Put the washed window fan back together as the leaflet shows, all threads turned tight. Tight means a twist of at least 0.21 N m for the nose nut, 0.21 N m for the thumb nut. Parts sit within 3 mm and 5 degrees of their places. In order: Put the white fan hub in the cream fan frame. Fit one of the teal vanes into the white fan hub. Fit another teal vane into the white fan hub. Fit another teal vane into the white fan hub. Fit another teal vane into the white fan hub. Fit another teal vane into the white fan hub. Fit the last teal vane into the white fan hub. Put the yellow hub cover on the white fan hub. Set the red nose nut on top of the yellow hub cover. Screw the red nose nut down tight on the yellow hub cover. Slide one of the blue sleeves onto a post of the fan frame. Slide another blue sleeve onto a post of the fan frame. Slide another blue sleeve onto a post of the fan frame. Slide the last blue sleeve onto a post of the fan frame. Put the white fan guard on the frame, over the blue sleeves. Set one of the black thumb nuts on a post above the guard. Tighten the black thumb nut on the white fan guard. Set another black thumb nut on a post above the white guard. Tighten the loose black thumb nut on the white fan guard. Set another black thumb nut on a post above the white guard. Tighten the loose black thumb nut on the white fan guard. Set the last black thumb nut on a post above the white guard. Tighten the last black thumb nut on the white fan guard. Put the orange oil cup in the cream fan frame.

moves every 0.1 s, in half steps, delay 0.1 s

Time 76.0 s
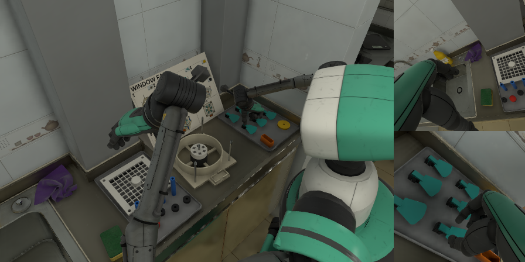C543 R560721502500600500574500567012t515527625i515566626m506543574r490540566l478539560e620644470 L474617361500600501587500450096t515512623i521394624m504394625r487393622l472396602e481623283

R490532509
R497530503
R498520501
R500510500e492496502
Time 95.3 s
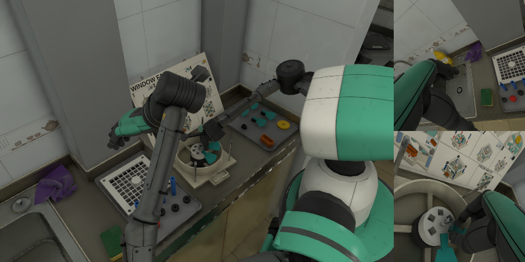C543 R510715459508599508484494599002t516534624i516557626m507545563r490543556l478542551e582643468 L474618361500600501587500450096t515512623i521394624m504394625r487393622l472396602e481623283

R502500491499536498500
R500498494499538498500
R500500494500538500500
R500500494500536500500e473506487
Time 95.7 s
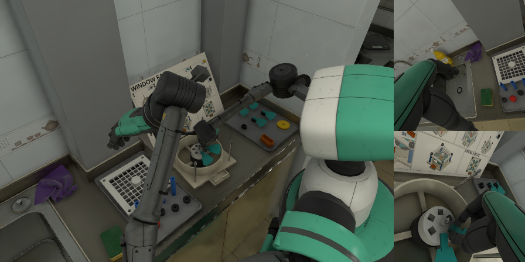C543 R510715457510599505515494599002t516534624i516557626m507545563r490543556l478542551e574646465 L474618361500600501587500450096t515512623i521394624m504394625r487393622l472396602e481623283

R500500492499536498500e471496486
R500500494501534498500t501506498i501494498e471490486
R501500496500522500500t500502499i500498499
R501500498500508500500t500499500i500501500
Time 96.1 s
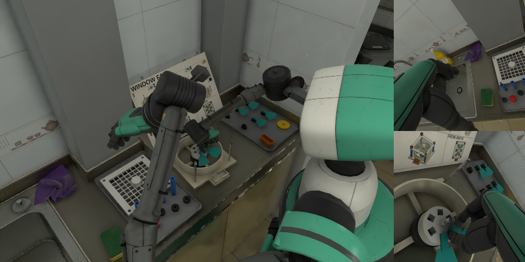C543 R510715455511599503539493592002t516533624i516557626m507545563r490543556l478542551e569645462 L474618361500600501587500450096t515512623i521394624m504394625r487393622l472396602e481623283

Rt500499500
Rt500498500i500502500
Rt500498500i499503500
Rt500496500i499506500m500500502r500499502l500499501
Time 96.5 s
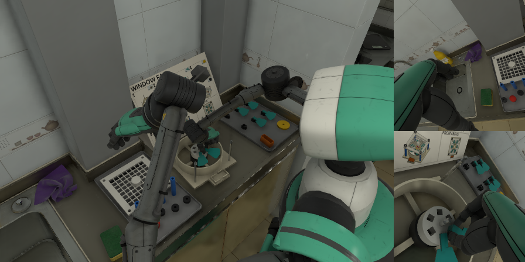C543 R510715455511599502540494591006t516531624i516559626m507545563r490543556l478542551e569645462 L474618361500600501587500450096t515512623i521394624m504394625r487393622l472396602e481623283

Rm500501504r500497503l501497503
Rt499499500m500499505r500498506l501499504
Rm500498507r500499504l501498504
Rr500500503l501500505
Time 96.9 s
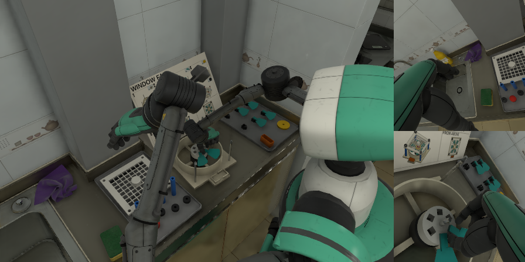C543 R510715455511599502540494591011t515528624i515565626m507545568r490540560l478540554e569645462 L474618361500600501587500450096t515512623i521394624m504394625r487393622l472396602e481623283

Rr500500502
Rm499500502r500500502
Rm499500502r500500502l500500502
Rr500500502
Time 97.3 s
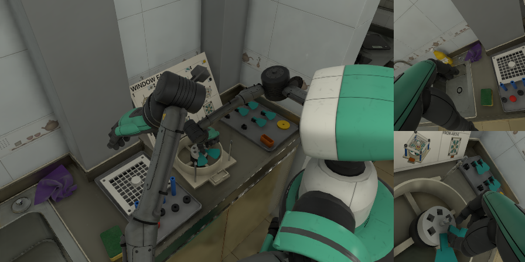C543 R510715455511599502540494591010t515529624i515565626m506543573r490540564l479539558e569645462 L474618361500600501587500450096t515512623i521394624m504394625r487393622l472396602e481623283

R500496500r500500502
R500480500m500500501r500500502e501478502
R502462506t500499500i500501499e501458504
R504452534501504502500e511444509
R510456568499510502500i499501500e525456515
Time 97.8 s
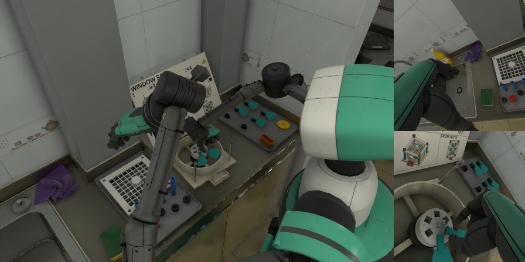C543 R510710456511599502540494591010t515528624i516565625m506543574r490540566l479539559e570638463 L474618361500600501587500450096t515512623i521394624m504394625r487393622l472396602e481623283

R514464594499512502500t500499500e539472520
R518476607499512502500e546484520
R525482611501512502500
R531484610501514504500
